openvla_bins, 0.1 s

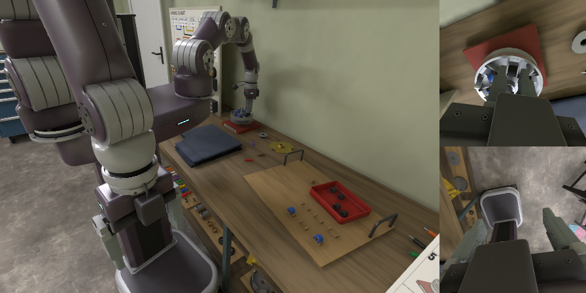R -118 151 367, -1 86 51, -72 35 -60, 94. L 160 -204 1227, -2 86 51, 7 50 -86, 22. Base. Camera 555, 1 -86 -51

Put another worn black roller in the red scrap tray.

128 128 128 128 128 128 255 128 129 129 128 128 128 59 128 128 128
